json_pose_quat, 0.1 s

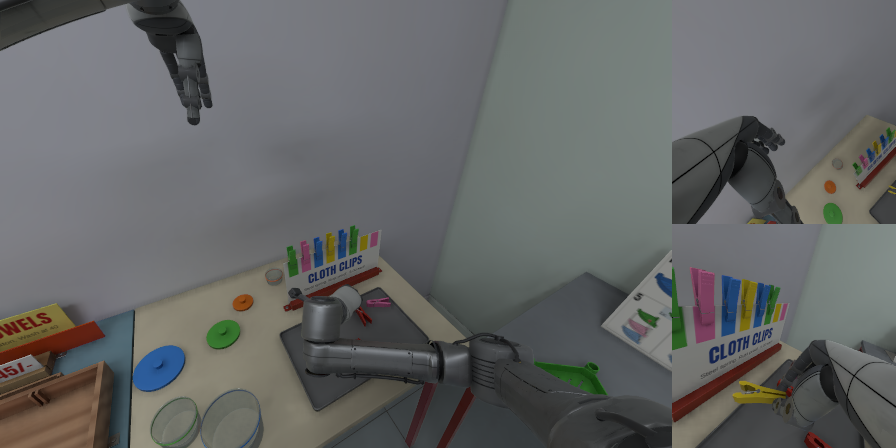R 633 -203 103, 38 4 -92, 44 -89 15, 0, tips 17 40 132, 20 61 134, 7 48 71, -11 45 63. L 677 21 638, 0 0 -100, -100 0 0, 104, tips 9 10 133, 25 -112 135, 7 -113 135, -11 -113 131. Base. Camera 141 -30 737, 79 -27 -56, -32 -95 0
{"right": {"position": [0.633, -0.203, 0.103], "rotation": [0.029, 0.952, 0.235, 0.195], "gripper": 0.000, "thumb": [0.017, 0.040, 0.132], "index": [0.020, 0.061, 0.134], "middle": [0.007, 0.048, 0.071], "ring": [-0.011, 0.045, 0.063]}, "left": {"position": [0.677, 0.021, 0.638], "rotation": [0.000, 0.707, -0.707, -0.001], "gripper": 0.104, "thumb": [0.009, 0.010, 0.133], "index": [0.025, -0.112, 0.135], "middle": [0.007, -0.113, 0.135], "ring": [-0.011, -0.113, 0.131]}, "base": [0.000, 0.000, 0.000]}

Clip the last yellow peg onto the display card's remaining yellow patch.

{"right": {"position": [0.636, -0.211, 0.134], "rotation": [0.064, 0.943, 0.292, 0.146], "thumb": [0.018, 0.061, 0.123], "index": [0.021, 0.040, 0.124], "middle": [0.007, 0.048, 0.068], "ring": [-0.011, 0.046, 0.061]}, "left": {"position": [0.676, 0.021, 0.638]}}
